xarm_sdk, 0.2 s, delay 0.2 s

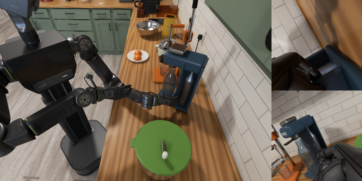R 392 223 260, -48 78 -40, 85 53 0, 81, tips 13 -10 103, 18 89 104, 3 90 105, -11 90 102, -24 88 86. L 547 508 72, -14 95 -29, -99 -15 -1, 5, tips 14 -29 104, 18 -46 106, 7 -47 105, -10 -47 102, -22 -48 92. Camera 840 -68 764, -52 46 -72, 67 75 -1
right.set_servo_cartesian([392.1, 222.8, 260.0, 179.7, -66.2, 122.2])
right.set_gripper_position(850)
right.move_thumb(12.6, -10.4, 103.3)
right.move_index(17.7, 89.1, 104.2)
right.move_middle(3.3, 89.7, 105.3)
right.move_ring(-10.5, 89.9, 102.2)
right.move_little(-23.6, 87.9, 85.7)
left.set_servo_cartesian([547.4, 508.2, 71.6, -177.9, 73.1, -79.2])
left.set_gripper_position(56)
left.move_thumb(14.2, -28.6, 103.8)
left.move_index(18.5, -46.5, 105.6)
left.move_middle(6.8, -46.7, 105.3)
left.move_ring(-9.9, -46.9, 102.2)
left.move_little(-22.3, -48.1, 91.6)

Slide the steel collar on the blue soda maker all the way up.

right.set_servo_cartesian([392.4, 223.8, 259.4, 180.0, -66.0, 122.1])
right.move_thumb(12.5, -10.3, 103.3)
right.move_index(18.2, 88.8, 104.4)
right.move_middle(3.3, 89.6, 105.3)
left.set_servo_cartesian([549.9, 542.8, 71.1, -175.6, 72.9, -79.1])
left.set_gripper_position(0)
left.move_thumb(20.1, -68.9, 77.4)
left.move_index(16.0, -23.8, 93.4)
left.move_middle(4.2, -30.6, 95.1)
left.move_ring(-9.7, -41.2, 99.5)
left.move_little(-21.4, -45.1, 90.6)
